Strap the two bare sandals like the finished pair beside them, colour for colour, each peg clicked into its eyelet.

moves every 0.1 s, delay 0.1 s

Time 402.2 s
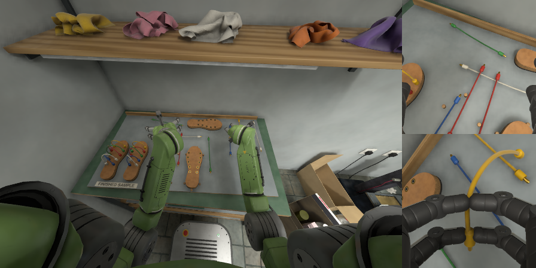C552 R547651374510572569564548440000t518494630i518507630m482510629r482490629e550630258 L458622360470557576593500537126t518574647i518426647m482426647r482574647e454629253

R451483475528515513500
R450483475529514514500
R451485476529511514500
R453486478529510515500
R455488480531508516500
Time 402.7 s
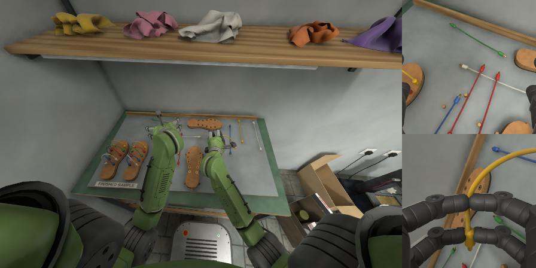C552 R522641362520536591534584459000t518494630i518507630m482510629r482490629e552637244 L458622360470557576593500537126t518574647i518426647m482426647r482574647e454629253

R456489481532506516500
R461494485527503509500
R467501490518501498500
R474511496504500482500
R478520501492499468500
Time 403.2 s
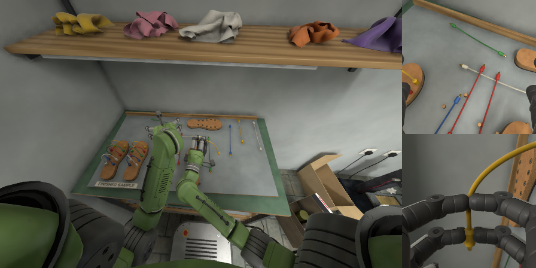C552 R502636354525495597516599500000t518494630i518507630m482510629r482490629e548643248 L458622360470557576593500537126t518574647i518426647m482426647r482574647e454629253

R481525504486500460500
R481527505484500458500
R481526505484500459500
R482526506484500461500
R486524505487500467500
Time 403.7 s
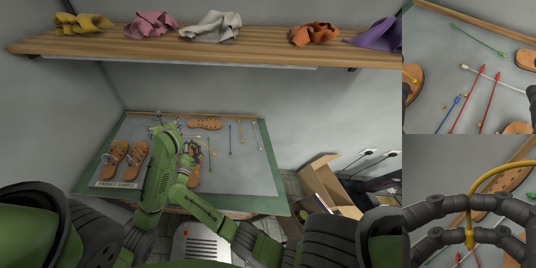C552 R490649356523500597573566483000t518494630i518507630m482510629r482490629e540642253 L458622360470557576593500537126t518574647i518426647m482426647r482574647e454629253

R489521505491500472500
R492517503493500474500
R495513502493500473500
R497508500494500478500
R498504500496500484500
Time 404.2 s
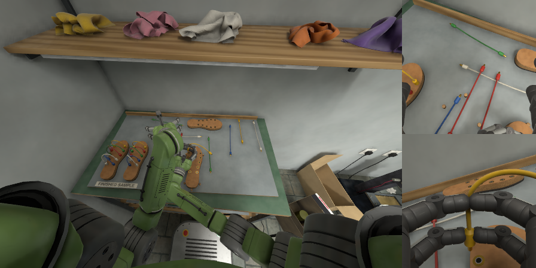C552 R485660359525504597595515474000t518494630i518507630m482510629r482490629e532640258 L458622360470557576593500537126t518574647i518426647m482426647r482574647e454629253

R499502499498500492500
hold
hold
hold
hold
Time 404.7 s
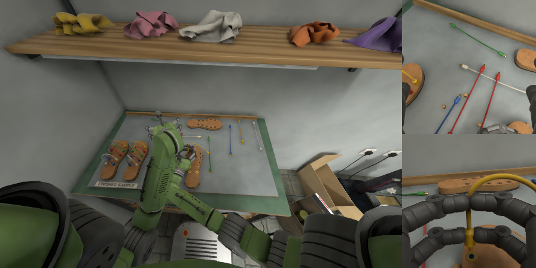C552 R484661359526504596597500474000t518494630i518507630m482510629r482490629e531639258 L458622360470557576593500537126t518574647i518426647m482426647r482574647e454629253

hold
R502498499
hold
hold
hold
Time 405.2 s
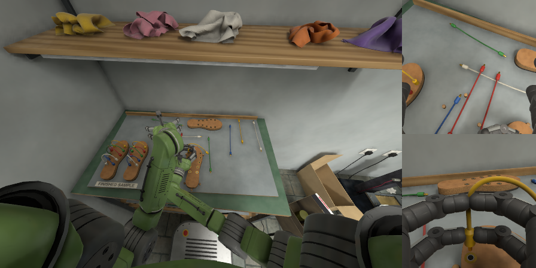C552 R485661359526504596597500474000t518494630i518507630m482510629r482490629e531639258 L458622360470557576593500537126t518574647i518426647m482426647r482574647e454629253

hold
hold
hold
hold
hold
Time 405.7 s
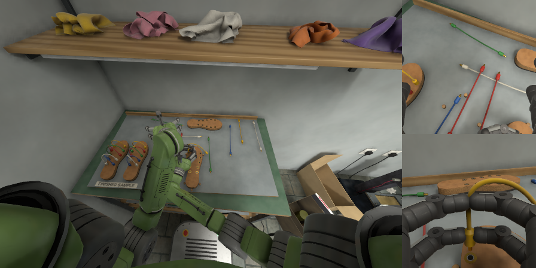C552 R485661359526504596597500474000t518494630i518507630m482510629r482490629e531639258 L458622360470557576593500537126t518574647i518426647m482426647r482574647e454629253

hold
Ri500464462
hold
R500500498
R500501498
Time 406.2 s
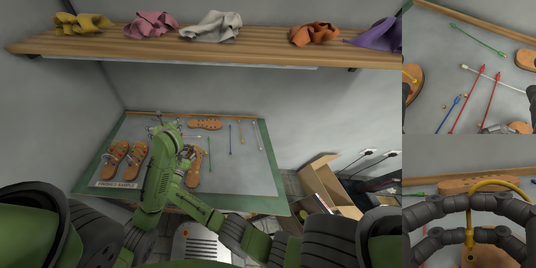C552 R485661359526504596597500474000t518494630i518507630m482510629r482490629e531639258 L458622360470557576593500537126t518574647i518426647m482426647r482574647e454629253

R501503498
R501506498
R501508498
R500509499
R500510499500500499500
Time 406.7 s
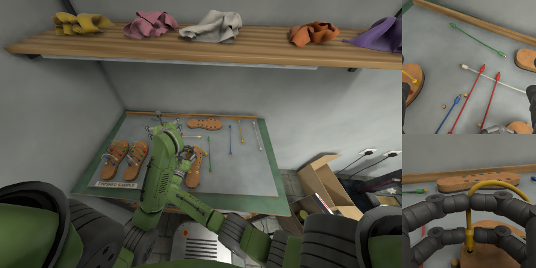C552 R485663359526504596597500474000t518494630i518507630m482510629r482490629e531640258 L458622360470557576593500537126t518574647i518426647m482426647r482574647e454629253

R501510499
R501510499
R501509499
R501508499
Rm500465467
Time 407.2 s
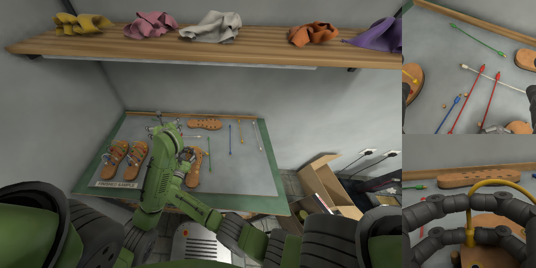C552 R484666359526503596597500474000t518494631i518507630m482511629r482490629e529640260 L458621360470557576593500537126t518574647i518426647m482426647r482574647e454629253

hold
hold
R502506499t500524477i500464464m500466469r500534469
R502504499t500515486i500475479m500475482r500524482
R501502500t500498496i500496494m500495496r500505496
R501500500t500488500i500510500m500507501r500492501
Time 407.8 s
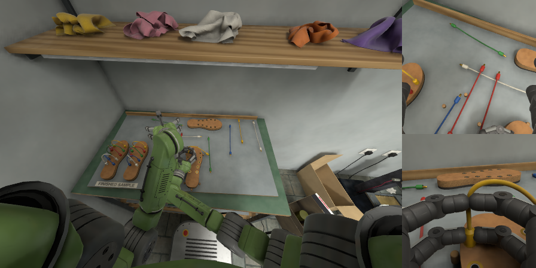C552 R484666359526503597597500474000t518493631i518507630m482511629r482490629e530640259 L458622360470557576593500537126t518574647i518426647m482426647r482574647e454629253

Rt500488501i500513501m500509502r500490502
R501499499t500488502i500515502m500509502r500490502
R500497495t500496501i500508502m500505502r500494502
R498495489i500502500m500501500r500499500
R496489483t500502500i500498500m500499500r500501500
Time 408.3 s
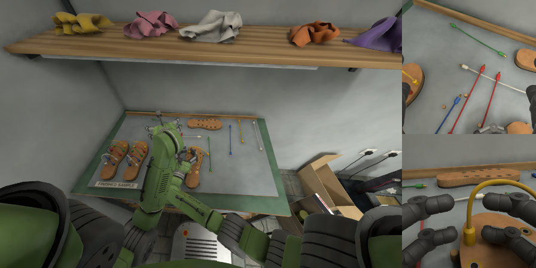C552 R484666357526504596597499474025t518480631i518521631m482520631r482480631e530640258 L458622360470557576593500537126t518574647i518426647m482426647r482574647e454629253

R496482478i500498500
R502475477498500501500
R511471479496501502500
R527475482494503503500 L501499499
R541482484491505504500 L502499499499500500500t500497500i500503500m500503500r500497500
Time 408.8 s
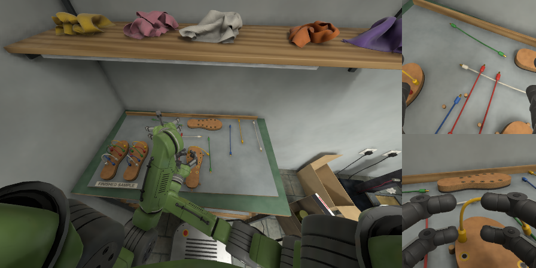C552 R486655347526508596596500474021t518482631i518519631m482519631r482481631e536640253 L458622360470557576593500537126t518574647i518426647m482426647r482574647e454629253

R552488487490505504500 L506502499498497498500t500492500i500509500m500509500r500491500
R558492488489505504500 L513506499495494494500t500488500i500512500m500512500r500488500
R562496489489505504500 L525514500491488490500t500489500i500511500m500511500r500489500
R562498490490506504500 L537520500488483487500t500492500i500511500m500511500r500489500
R561500491491506504500 L545522499488480487500t500494500i500511500m500511500r500489500
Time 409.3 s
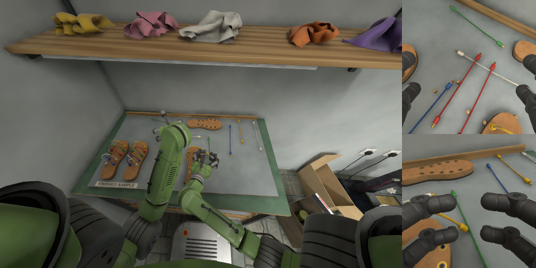C552 R514651341532529590594501466021t518482631i518519631m482519631r482481631e556637243 L465626360467567567587494548106t518561647i518439647m482439647r482561647e457627259

R559500491491505504500 L548522498488479489500t500495500i500511500m500511500r500489500
R559500491490505504500 L551524498489478491500t500495500i500511500m500511500r500489500
R559501491489506503500 L552525497491478493500t500493499i500511496m500511496r500489496
R556501491489506503500 L551526496492478495500t500492499i500511492m500511492r500489492
R551500492490505504500 L549526496494478497500t500491500i500512487m500512487r500488487
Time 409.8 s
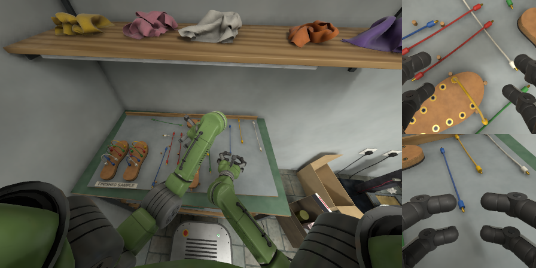C552 R544652336537547580591501458021t518482631i518519631m482519631r482481631e567632226 L490639359459583538561494579080t518552647i518456645m482456645r482544645e471618276

R539500493492504503500 L548529497495476498500t500491497i500512487m500512487r500488487
R526499495494504502500 L548532496496475500500t500491494i500511491m500511491r500489491e541478531
R512499498 L542533496497474502500t500491491i500511496m500511496r500489496e540475530
Re498498500 L534533496499475503500t500489487i500510499m500510499r500490499e537478528
R499501499e500500500 L518534496500480503500t500489490i500506500m500506500r500494500e525490522
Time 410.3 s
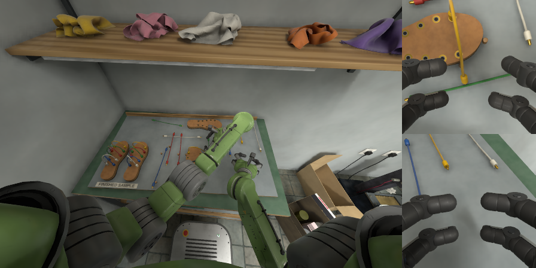C552 R559653334539557572588500453021t518482631i518519631m482519631r482481631e562628217 L514656356446584510520501598048t518537639i518474631m482474631r482526631e492607292

R498499499500500500500 L505531497501486502500t500491494i500505500m500505500r500495500
R498499498 L495525498501493501500t500494498i500504500m500504500r500496500
L493514499t500495500
L495506499t500495500
L498502499500500499500t500497499i500501499m500501499r500499499
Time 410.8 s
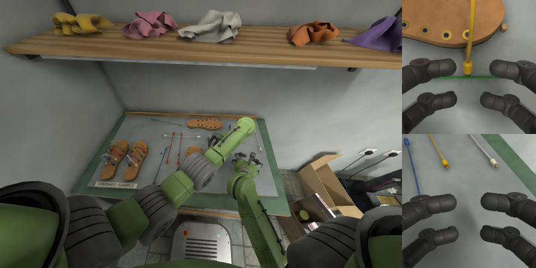C552 R559652334539557572588500453021t518482631i518519631m482519631r482481631e562627217 L515667355442582501502500600028t518525631i518481631m482481631r482519631e499606299

Lt500494497i500508496m500508496r500492496
Lt500498500i500501500m500501500r500499500
Lt500497500i500504499m500504499r500496499
Lt500499501i500496502m500496502r500504502
R498499499 L498499499i500497501m500497501
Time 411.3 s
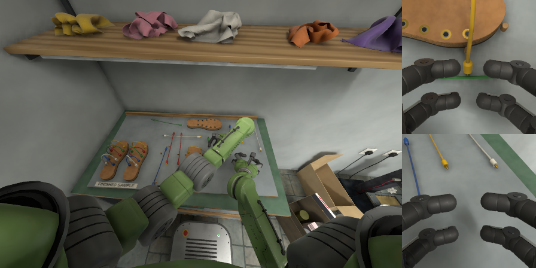C552 R559652334539557572588500453021t518482631i518519631m482519631r482481631e562627217 L515667355443582501502500600019t518520630i518485630m482485630r482515630e498606299

R497499499 L497499500
hold
hold
hold
hold
Re500501500 Le500495500
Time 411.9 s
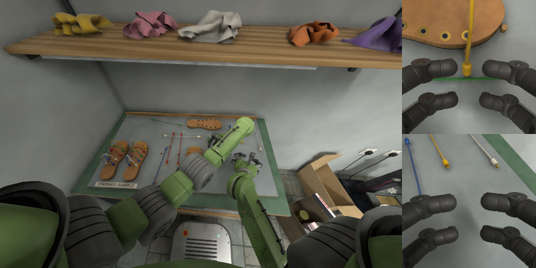C552 R559652334539557572588500453021t518482631i518519631m482519631r482481631e562627217 L515667355443582501502500600021t518519630i518482630m482482630r482518631e498607299

Re500502500 Le501491501
R499500499 L498500498501500502500
L496502498502501506500
L492505498503502512500
L488508498504503518500
